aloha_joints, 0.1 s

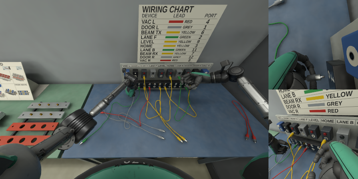R joints 21 53 -8 86 103 -72 2, 484 -295 222, -22 72 -66, 97 25 -6, 12, tips 17 28 106, 17 66 108, 6 44 74, -10 41 66, -21 39 59. L joints 43 1 -43 64 18 -82 157, 589 -7 66, 51 -53 -67, 20 -69 70, 2, tips 15 -34 106, 21 -57 109, 7 -46 62, -10 -43 55, -22 -42 50. Torso joints 385. Base. Head 0 45. Camera 89 0 595, 70 0 -72, 0 -100 0
[0.756, 0.019, -0.753, 1.110, 0.322, -1.433, 2.738, 0.02, 0.015, -0.034, 0.106, 0.021, -0.057, 0.109, 0.007, -0.046, 0.062, -0.010, -0.043, 0.055, -0.022, -0.042, 0.050, 0.358, 0.930, -0.136, 1.492, 1.794, -1.260, 0.033, 0.12, 0.017, 0.028, 0.106, 0.017, 0.066, 0.108, 0.006, 0.044, 0.074, -0.010, 0.041, 0.066, -0.021, 0.039, 0.059, 0.385, 0.000, 0.000, 0.000, -0.002, 0.784]

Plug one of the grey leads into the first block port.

[0.764, 0.013, -0.750, 1.094, 0.327, -1.435, 2.733, 0.00, 0.018, -0.043, 0.103, 0.021, -0.047, 0.103, 0.007, -0.046, 0.062, -0.011, -0.043, 0.056, -0.021, -0.042, 0.051, 0.357, 0.931, -0.136, 1.493, 1.794, -1.259, 0.033, 0.13, 0.016, 0.027, 0.107, 0.017, 0.066, 0.108, 0.006, 0.044, 0.074, -0.010, 0.041, 0.065, -0.021, 0.039, 0.059, 0.385, 0.000, 0.000, 0.000, -0.001, 0.782]
